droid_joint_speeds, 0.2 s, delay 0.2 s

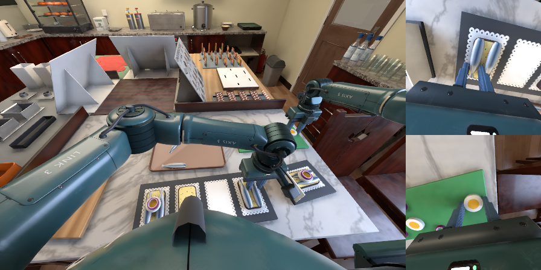R joints 92 50 -111 58 -79 74 6, 553 -442 22, 0 -1 -100, 2 -100 1, 42. L joints 82 -17 -96 81 -97 84 101, 309 -182 33, 0 -2 -100, -4 100 -2, 23. Torso joints 387. Base. Camera 110 -5 468, 70 -5 -71, -7 -100 0

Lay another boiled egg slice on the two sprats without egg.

[0.11, 0.04, 0.02, 0.07, -0.02, 0.10, 0.03, 0.67, 0.08, 0.01, 0.09, 0.04, 0.06, 0.08, 0.02, 0.69, 0.000, 0.000, 0.000, 0.00]
